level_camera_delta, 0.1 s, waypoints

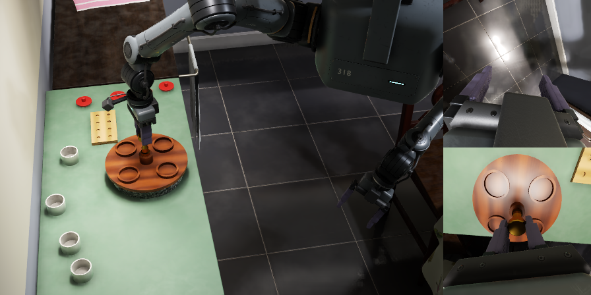R -217 1185 1336, 0 100 0, -44 0 90, 33. L 396 1404 1242, -45 89 -12, -82 -35 46, 94. Base. Camera 2193, 0 68 74, 100 0 0

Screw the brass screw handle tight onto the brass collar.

R499499500500532500494 L500499500500500500500 B500500500
